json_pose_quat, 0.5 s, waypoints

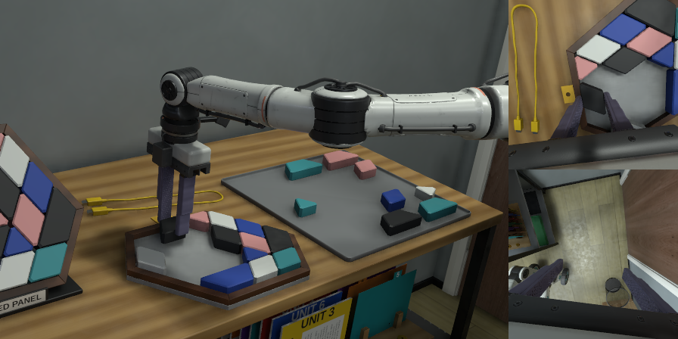R 483 -473 226, 0 0 -100, 0 -100 0, 128. L 348 708 42, 0 -1 -100, -95 -32 0, 46. Base. Camera -821 1101 692, 83 -39 -39, -37 -92 11
{"right": {"position": [0.483, -0.473, 0.226], "rotation": [0.000, 1.000, 0.000, 0.000], "gripper": 0.128}, "left": {"position": [0.348, 0.708, 0.042], "rotation": [0.003, 0.813, -0.583, 0.000], "gripper": 0.046}, "base": [0.000, 0.000, 0.000]}

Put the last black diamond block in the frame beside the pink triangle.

{"left": {"position": [0.348, 0.708, 0.038], "gripper": 0.061}}
